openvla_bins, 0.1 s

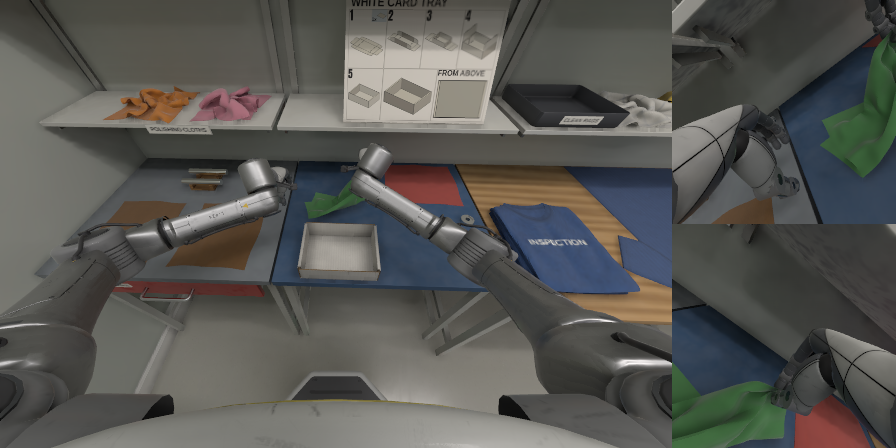R 98 -187 835, 1 40 91, 3 -91 40, 0, tips 15 29 135, 20 44 129, 6 48 130, -11 52 132. L -177 -105 795, 1 53 85, -4 85 -53, 54, tips 13 -16 134, 24 -86 135, 6 -86 135, -12 -86 132. Base. Head 0 50. Camera 630, 0 -64 -77

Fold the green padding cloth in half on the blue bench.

130 136 126 122 128 128 0 128 128 128 128 128 128 128 128 128 128 128 128 128 128 128 128 128 128 133 128 128 128 128 128 128 128 128 128 128 128 128 128 128 128 128 128
